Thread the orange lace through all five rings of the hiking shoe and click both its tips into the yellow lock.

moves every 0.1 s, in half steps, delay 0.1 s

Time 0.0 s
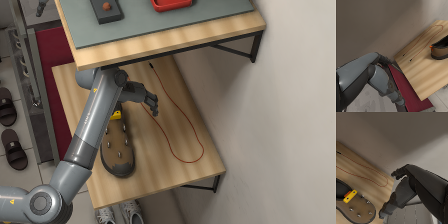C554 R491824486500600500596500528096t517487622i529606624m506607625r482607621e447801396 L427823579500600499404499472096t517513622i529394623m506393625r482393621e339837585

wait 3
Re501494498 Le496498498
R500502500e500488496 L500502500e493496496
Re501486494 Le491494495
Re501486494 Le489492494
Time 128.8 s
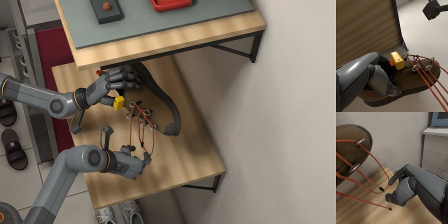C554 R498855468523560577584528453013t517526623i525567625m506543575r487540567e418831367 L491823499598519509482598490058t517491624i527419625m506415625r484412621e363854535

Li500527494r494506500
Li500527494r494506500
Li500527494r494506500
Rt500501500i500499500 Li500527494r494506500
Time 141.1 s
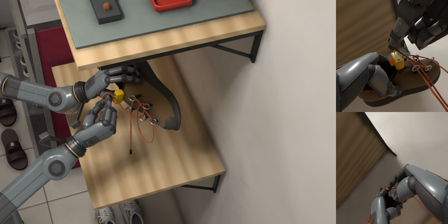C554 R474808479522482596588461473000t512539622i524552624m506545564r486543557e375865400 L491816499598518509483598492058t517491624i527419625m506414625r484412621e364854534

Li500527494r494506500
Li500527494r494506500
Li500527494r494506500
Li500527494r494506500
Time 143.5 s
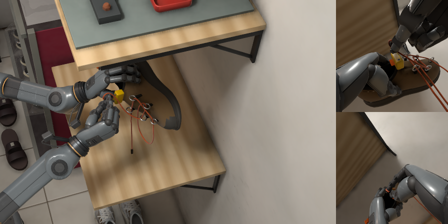C554 R476808480522482596588461473000t508539622i524548623m506545564r486543557e376865401 L491816499598518509483598492058t518491624i527419625m506414625r484412621e364854534

Li500527494r494506500
Li500527494r494506500
Li500527494r494506500
Li500527494r494506500
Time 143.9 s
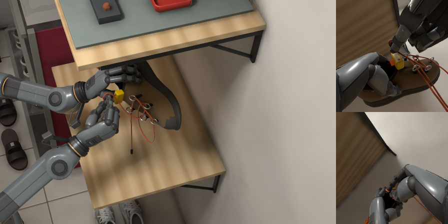C554 R476809480522482596588461473000t508539622i524548623m506545564r486543557e376865401 L491816499598518509483598492058t518491624i527419625m506414625r484412621e364854534

Li500527494r494506500
Li500527494r494506500
Li500527494r494506500
Li500527494r494506500
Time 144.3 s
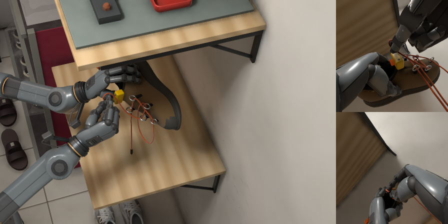C554 R476809480522482596588461473000t508539622i524548623m506545564r486543557e376865401 L491816499598518509483598492058t518491624i527419625m506414625r484412621e364854534

Li500527494r494506500
Li500527494r494506500
Li500527494r494506500
Li500527494r494506500
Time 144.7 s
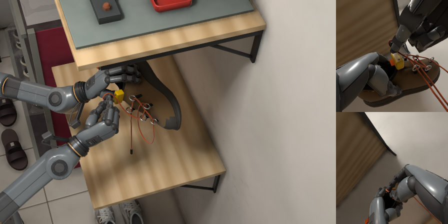C554 R476809480522482596588461473000t508539622i524548623m506545564r486543557e376865401 L491816499598518509483598492058t518491624i527419625m506414625r484412621e364854534

Li500527494r494506500
Rt511527488i498478486 Li500527494r494506500
R498498499499498502500t512530486i498474484 Li500527494r494506500
R498498499497498505500t513530485i498475483 Li500527494r494506500
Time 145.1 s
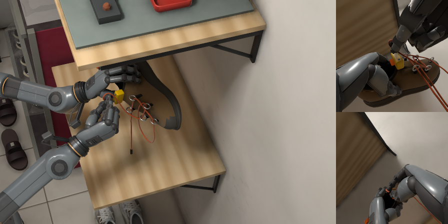C554 R476809480521483596588462473000t510549618i523538618m506545563r486543557e377865400 L491816499598518509483598491058t518491624i527419625m506415625r484412621e364854534

R500496500496496507500t511520490i499485490 Lt505449483i500527494r494506500
R500498500495496508500t508515492i499490493 Li500527494r494506500
R500496500495496511500i499491494 Li500527494r494506500
R499498497496496509500i499490492 Li500527494r494506500
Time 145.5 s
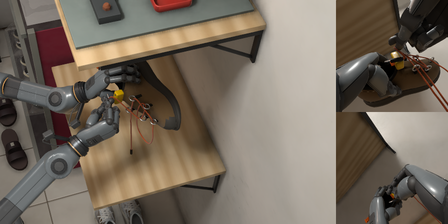C554 R476808480520487597591467477000t512553617i522534616m506546563r486543557e383862390 L491816499598518509483598492058t517491624i527419625m506414625r484412621e364854534

R498498499 Li500527494r494506500
Li500527494r494506500
Rt504480508i501519510m500499502r500499502 Li500527494r494506500
Rt504482508i501515510m500498511r500497510 Li500527494r494506500
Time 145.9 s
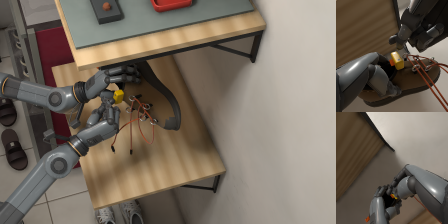C554 R476808480519488597592468478000t513553617i523536617m506545564r486543557e385861388 L491816499598518509483598492058t517491624i527419625m506414625r484412621e364854534

Li500527494r494506500
Rt504489505i501511505 Li500527494r494506500
Rt504490504 Li500527494r494506500
Rt503493504i501510504 Li500527494r494506500
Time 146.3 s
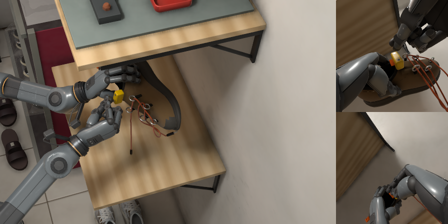C554 R476808480519488597592468478000t512548620i523542622m506544575r487540566e385861388 L491816499598518509483598492058t517491624i527419625m506414625r484412621e364854534

Rt503491502i501508503 Li500527494r494506500
Rt503492502 Li500527494r494506500
Ri501508503 Li500527494r494506500
Rt502495501i500506502m500500499r500500499 Li500527494r494506500
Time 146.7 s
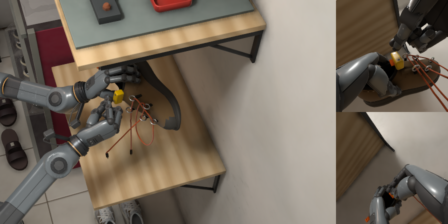C554 R476808480519488597592468478000t512547620i523542621m506544575r487540566e385861388 L491816499598518509483598492058t517491624i527419625m506414625r484412621e364854534

Rm500500497r500500498 Li500527494r494506500
Rr500500497 Li500527494r494506500
Rt501495502m500500497r500500497 Li500527494r494506500
Rm500500497 Li500527494r494506500
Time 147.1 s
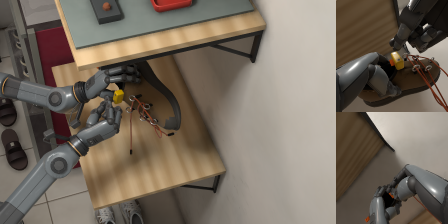C554 R476808480519488597592468478000t511547619i523541621m506544572r487540564e385861388 L491816499598518509483598492058t517491624i527419625m506414625r484412621e364854534

Rr500501498 Li500527494r494506500
Ri501507504m500500498 Li500527494r494506500
Rt501494501 Li500527494r494506500
Rt500494501r500500499 Li500527494r494506500
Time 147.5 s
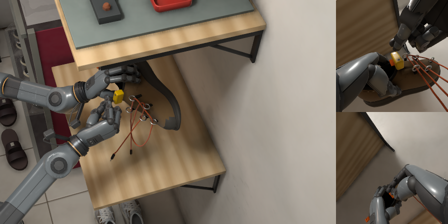C554 R476808480519488597592468478000t511547620i523543622m506544569r487541562e385861388 L491816499598518509483598492058t517491624i527419625m506414625r484412621e364854534

Li500527494r494506500
Li500527494r494506500
Li500527494r494506500
Ri500506502 Li500527494r494506500
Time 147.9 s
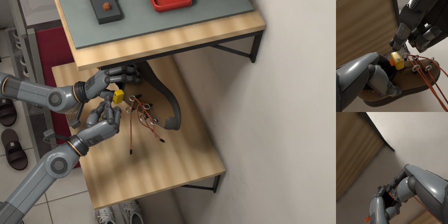C554 R476808480519488597592468478000t510544619i523543622m506544569r487541561e385861388 L491816499598518509483598492058t517491624i527419625m506414625r484412621e364854534

Li500527494r494506500
Rt500497501 Li500527494r494506500
Rt500497501 Li500527494r494506500
Li500527494r494506500
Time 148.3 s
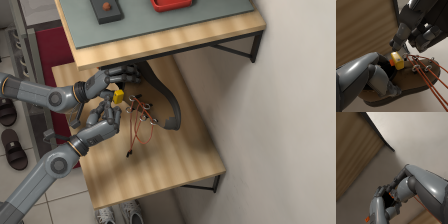C554 R476808480519488597592468478000t510544619i523543622m506544569r487541561e385861388 L491816499598518509483598492058t517491624i527419625m506414625r484412621e364854534

Li500527494r494506500
Li500527494r494506500
Li500527494r494506500
Li500527494r494506500
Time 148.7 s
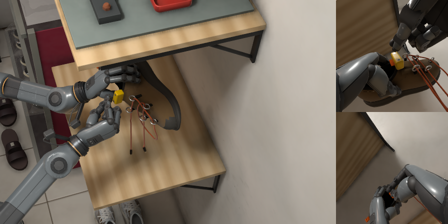C554 R476808480519488597592468478000t510544619i523543622m506544569r487541561e385861388 L491816499598518509483598492058t517491624i527419625m506414625r484412621e364854534

Li500527494r494506500
Li500527494r494506500
Ri500507503 Li500527494r494506500
Rt500497501 Li500527494r494506500
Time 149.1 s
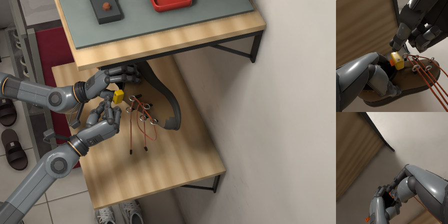C554 R476808480519488597592468478000t510544620i523544622m506544569r487541561e385861388 L491816499598518509483598492058t517491624i527419625m506414625r484412621e364854534

Li500527494r494506500
Rt501502499i500498499 Li500527494r494506500
Rt503516494i498483492 Li500527494r494506500
Rt506527487i498472483m500500498r500501499 Li500527494r494506500
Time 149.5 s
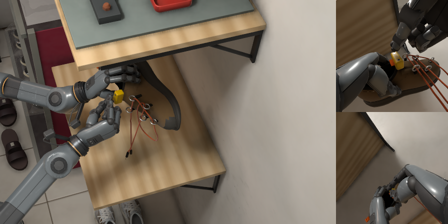C554 R476808480519488597592468478000t510544619i523545623m506544569r487541561e385861388 L491816499598518509483598492058t517491624i527419625m506414625r484412621e364854534

Rm500500497r500500497 Li500527494r494506500
Rt504510496i499492495m500500497r500500497 Li500527494r494506500
Rt503500501i500505503m500500497r500501497 Li500527494r494506500
Rt502493504i501513507m500500497r500501497 Li500527494r494506500
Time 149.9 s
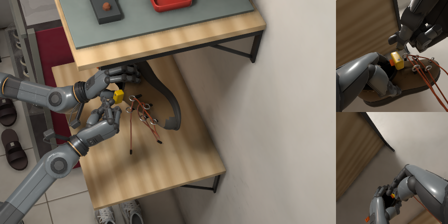C554 R476808480519488597592468478000t510552616i522534617m506546567r487541558e385861388 L491816499598518509483598492058t517491624i527419625m506414625r484412621e364854534

Rt501488505i501516508 Li500527494r494506500
Ri501513506m500499498r500501500 Li500527494r494506500
Rm500499501r500500502 Li500527494r494506500
Rt501488503i501509503m500498510r500498511 Li500527494r494506500
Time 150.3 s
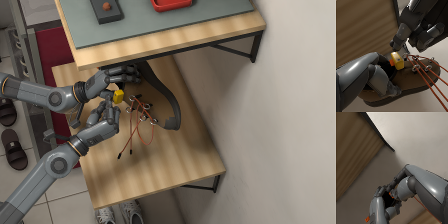C554 R476808480519488597592468478000t510543621i523547624m506545565r486543557e385861388 L491816499598518509483598492058t517491624i527419625m506414625r484412621e364854534

Rt501495502 Li500527494r494506500
Rt501498501i500503501m500500508 Li500527494r494506500
Rt502501501r500500502 Li500527494r494506500
Rt503503500 Li500527494r494506500
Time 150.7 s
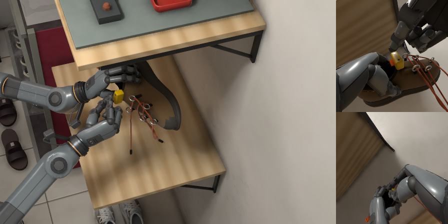C554 R476808480519488597592468478000t512538623i524551625m506544575r487540567e385861388 L491816499598518509483598492058t517491624i527419625m506414625r484412621e364854534

Li500527494r494506500
Rt502503500i500499500 Li500527494r494506500
Li500527494r494506500
Rt502502500i500498499 Li500527494r494506500
